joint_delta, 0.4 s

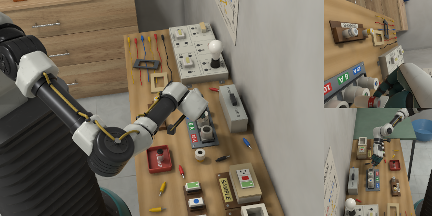R joints -13 65 105 89 -40 -85, 436 -422 120, 53 -16 -83, 30 96 1, 7, tips 16 31 124, 15 61 125, 6 45 62, -10 42 56, -22 41 51. Torso joints 423. Base. Camera -320 -1013 1093, 50 51 -70, 66 -74 -7

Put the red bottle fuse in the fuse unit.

R517459451467498499493t502518494i503483494m500500500r500501500l501499501 B500500500
